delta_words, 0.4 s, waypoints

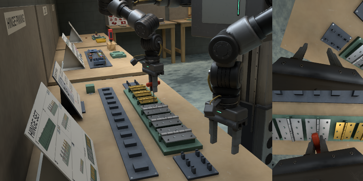R 55 388 1199, 0 100 0, -46 0 89, 15. L 228 410 717, 0 100 0, -54 0 84, 66. Base. Camera 514, -2 31 95, 100 6 0

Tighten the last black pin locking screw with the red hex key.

R right 1 up 2 ccw 33 close 15 L right 0 B500500500
